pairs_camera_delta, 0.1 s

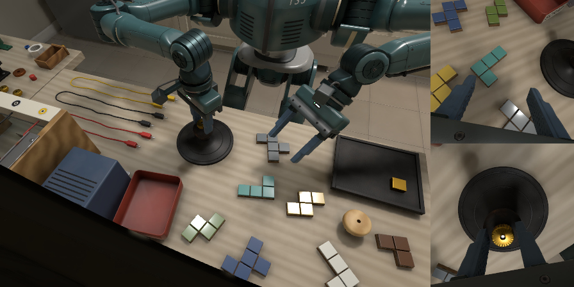R -32 -51 618, 5 58 81, -64 -61 47, 35. L 154 2 534, -55 70 45, -48 -71 52, 68. Base. Camera 555, -5 -57 -82

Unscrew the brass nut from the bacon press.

R: position x=+0 y=+0 z=+0 rotation rx=+1.5 ry=+16.5 rz=+23.2 | L: position x=+0 y=+0 z=+0 | base forward=+0 left=+0 turn_left=+0.0
